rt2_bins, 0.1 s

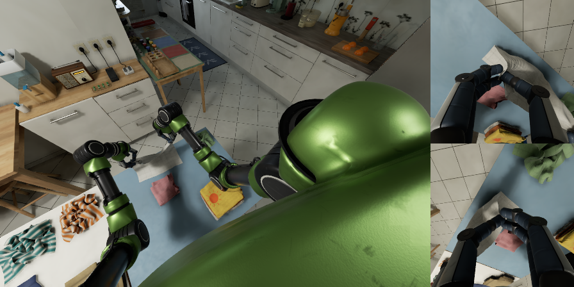R 592 -84 989, 0 0 -100, -74 -67 0, 0, tips 0 -4 142, 12 5 145, -12 4 144. L 599 131 957, 0 0 -100, 53 -85 0, 0, tips 0 6 142, 12 -7 144, -12 -7 144. Base. Camera 91 -39 1649, 43 -31 -85, -58 -82 0

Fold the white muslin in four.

0 134 127 124 128 128 128 255 128 128 128 128 128 128 128 128 128 134 128 125 128 128 128 255 128 128 128 128 128 128 128 128 128 128 128 128
